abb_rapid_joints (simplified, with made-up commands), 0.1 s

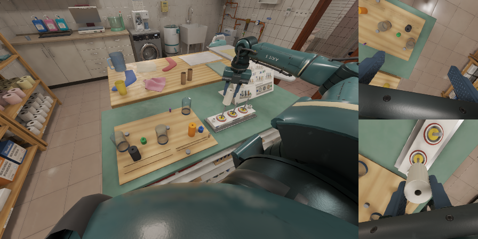R joints 101 88 -98 91 -90 93 57, 380 -547 216, 0 -1 -100, -81 -58 0, 37. L joints 150 3 -120 56 151 -107 47, 416 29 569, 0 0 -100, 0 100 0, 110. Torso joints 493. Base. Head -34 46. Camera 96 -46 562, 57 -39 -72, -57 -82 0
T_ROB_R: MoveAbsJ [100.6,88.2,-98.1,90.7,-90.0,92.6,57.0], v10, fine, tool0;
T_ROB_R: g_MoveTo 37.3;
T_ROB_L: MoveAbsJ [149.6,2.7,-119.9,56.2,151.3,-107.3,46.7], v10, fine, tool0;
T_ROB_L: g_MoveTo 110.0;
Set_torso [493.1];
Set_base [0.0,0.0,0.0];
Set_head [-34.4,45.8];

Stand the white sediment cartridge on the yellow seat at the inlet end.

T_ROB_R: MoveAbsJ [100.2,88.2,-98.3,90.4,-89.7,91.9,56.8], v20, fine, tool0;
T_ROB_R: g_MoveTo 32.4;
Set_base [-0.1,-0.1,0.0];
Set_head [-34.3,45.7];
